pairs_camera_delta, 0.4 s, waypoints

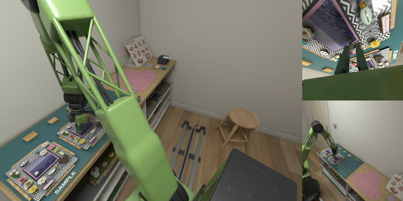R -420 184 759, -18 88 44, 76 41 -51, 18. Base. Camera 671, 0 -78 -63

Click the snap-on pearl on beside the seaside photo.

position x=+0 y=+5 z=+3 grip=-7 | base forward=+0 left=+0 turn_left=+0.0
